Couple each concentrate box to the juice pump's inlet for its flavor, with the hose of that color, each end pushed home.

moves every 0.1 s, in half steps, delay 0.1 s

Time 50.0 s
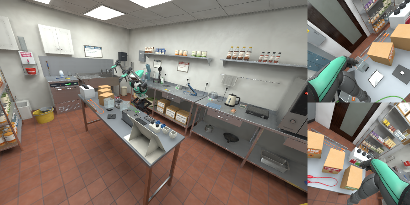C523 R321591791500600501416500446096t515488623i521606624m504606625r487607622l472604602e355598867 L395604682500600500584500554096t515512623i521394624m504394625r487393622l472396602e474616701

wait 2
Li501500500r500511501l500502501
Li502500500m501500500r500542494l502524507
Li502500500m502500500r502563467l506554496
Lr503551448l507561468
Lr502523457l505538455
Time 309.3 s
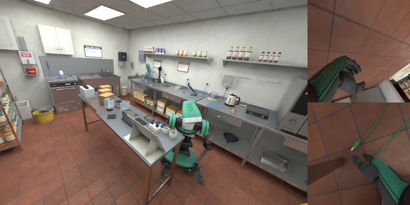C523 R594897535579553469442581489048t569587587i534644597m506657597r477645597l450624582e572772578 L702867483525492403500400508030t515476624i521431625m504430625r488430622l472428609e715768545

hold
R498500500
R498502500
hold
R502504500
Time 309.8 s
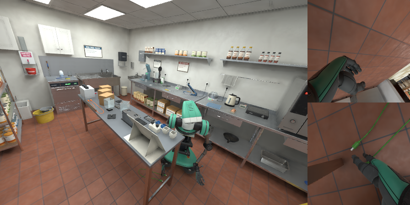C523 R594898534579553469442581489048t569587587i534644597m506657597r477645597l450624582e572772577 L702867483525492403500400508030t515476624i521431625m504430625r488430622l472428609e715768545

R500502498
R502502500
R498502500e517502490
Re523502488
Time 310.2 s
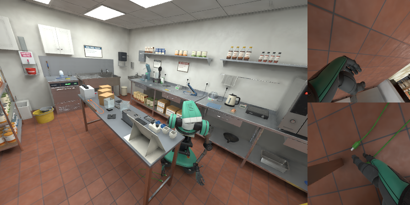C523 R593898534579553469442581489048t569587587i534644597m506657597r477645597l450624582e574772575 L702867483525492403500400508030t515476624i521431625m504430625r488430622l472428609e715768545

R504502504
R502502504502500500500
hold
hold
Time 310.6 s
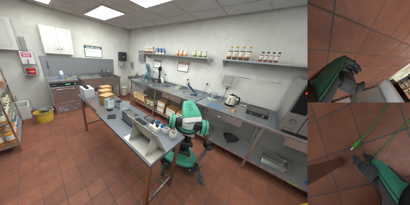C523 R594899535579553469442581489048t569587587i534644597m506657597r477645597l450624582e577773573 L702867483525492403500400508030t515476624i521431625m504430625r488430622l472428609e714768545

hold
hold
R506502503500494502500
R512504505502486504500
R515504506502482504500
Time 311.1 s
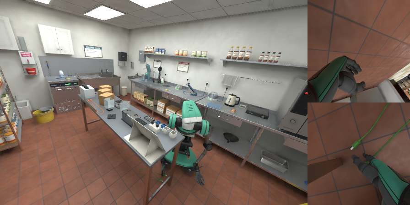C523 R595899535579554472442580488048t569587587i534644597m506657597r477645597l450624582e577772573 L702867483525492403500400508030t515476624i521431625m504430625r488430622l472428609e714768545

R513502507502482502500
R513502509502482502500
R513502509502482502500
R515502508502482502500
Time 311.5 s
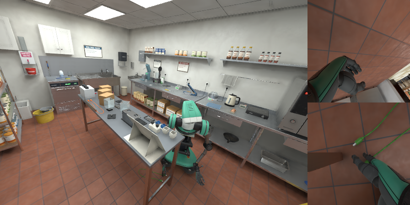C523 R597900537581556483441579481049t569587587i534644597m506658596r477645597l450624582e577772571 L702867483525492403500400508030t515476624i521431625m504430625r488430622l472428609e714768545

R515500508502482502500m500498503e502502502
R512500505500488500500e501502506
Rm500496505e500502504
hold
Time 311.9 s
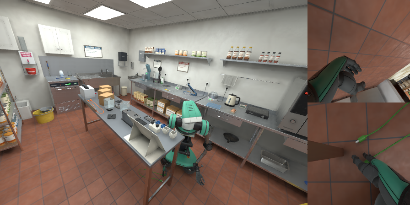C523 R599901539581558491441577476049t569587587i534644597m506659596r477645597l450624582e578772571 L702867483525492403500400508030t515476624i521431625m504430625r488430622l472428609e714768545

Rm499497504
hold
hold
B499500501
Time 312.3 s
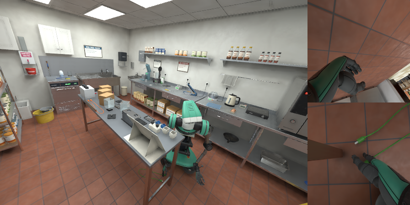C523 R599902538577563490437574477047t569587587i534644597m507655600r477645597l450624582e579772571 L702867484525492403500400508030t515476624i521431625m504430625r488430622l472428609e714768545

Rm498500499 B497501502
Rm498501498 B495501503
Rm497501498 B494502503
B493502504
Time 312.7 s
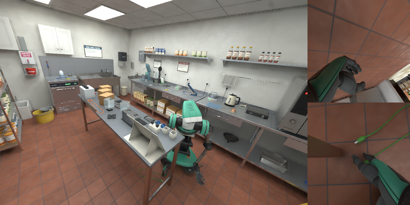C523 R600902539576564490435572476048t569587587i534644597m508657597r477645597l450624582e580773571 L703867485526493404500400508030t515476624i521431625m504430625r488430622l472428609e715768546

R504484504502496480500m495498502 B492503504
Rm494497505 B490503505
Rm494495507 B490504505
Rm494495508 B489503506
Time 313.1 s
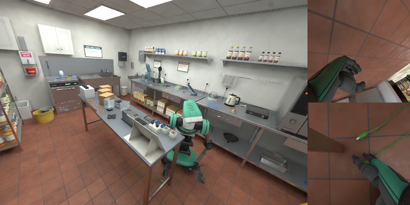C523 R603901542580560492440576474050t569587587i534644597m507660593r477645597l450624582e581773575 L707867489527492404500400508030t515476624i521431625m504430625r488430622l472428609e718768550

Rm495495507 B490503505
Rm496495507r500505494 B490503505
Rr500505493 B490504505
R502498502r500503495 B491503505
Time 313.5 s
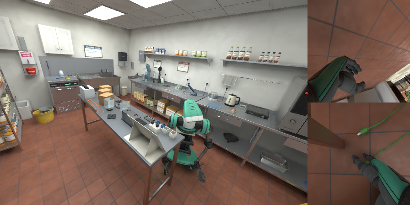C523 R606900545581559494442577473048t569587587i534644597m505657597r477647595l450624582e583773578 L711867493528492404499400508030t515476624i521431625m504430625r488430622l472428609e721768555

Rm497496505r500501499 B492503505
Rm498497504 B493502504
B494502503
Rm498496504 B496501502
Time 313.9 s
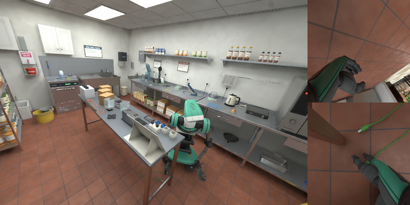C523 R609900547581559495442577473048t569587587i534644597m505657598r477648594l450624582e586773579 L714867497530492405499400508030t515476624i521431625m504430625r488430622l472428609e724768559

B498501501
Rm499498501
Rm499500499 B499500501
Rm499501497 B497500502
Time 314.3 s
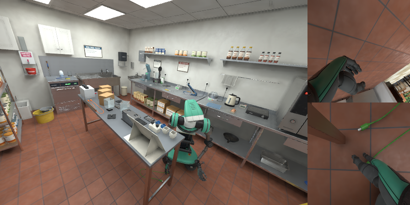C523 R610900548581558495443577473047t569587587i534644597m505653602r477648593l450624582e586773580 L715867498530492405499400508030t515476624i521431625m504430625r488430622l472428609e725768560

Rm499502496 B495501502
Rm499503494 B494502503
Rm499504493 B493503504
Rm499505491 B492503505
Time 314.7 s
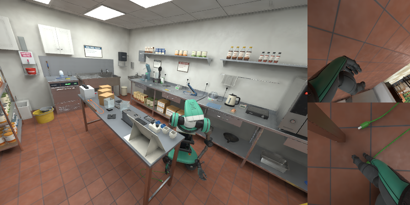C523 R611900550581558496443578472047t569587587i534644597m505655601r477648593l450624582e587773581 L717867500531492405499400508030t515476624i521431625m504430625r488430622l472428609e725768562

Rm499505491 B491503504
Rm498505491 B491503505
Rm499504491 B490503505
Rm499504492 B490503506
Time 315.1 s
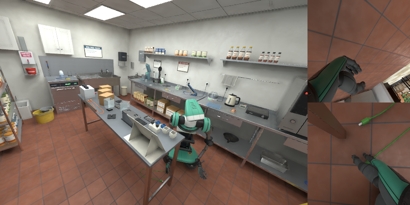C523 R614900552582557497444578472049t569587587i534644596m505659595r477648593l450624582e590773583 L720867505532492406499400508030t515476624i521431625m504430625r488430622l472428609e728768566

Rm500503493 B490503505
Rm500502494 B490503505
Rm500499500 B491503505
Rm500498503 B492503505
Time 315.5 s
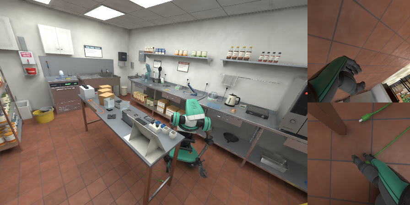C523 R617900556582557498445578471050t569587587i534644596m505661592r477648593l450624582e592773586 L724867510533492406499400508030t515476624i521431625m504430625r488430622l472428609e731768571

Rm500497503 B493502504
Rm500499501 B494502503
Rm500500499
Rm500501498 B498501501
